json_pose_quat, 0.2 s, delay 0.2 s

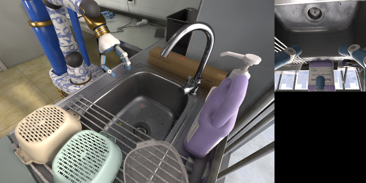R 537 -29 912, 62 -4 -78, 45 84 31, 73, tips 0 -45 146, 39 22 147, -39 23 147. Base. Camera 869 -362 1234, -43 57 -70, 79 61 2
{"arm": {"position": [0.537, -0.029, 0.912], "rotation": [0.319, 0.276, 0.903, 0.077], "gripper": 0.073, "thumb": [0.000, -0.045, 0.146], "index": [0.039, 0.022, 0.147], "middle": [-0.039, 0.023, 0.147]}, "base": [0.000, 0.000, 0.000]}

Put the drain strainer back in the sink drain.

{"done": true}
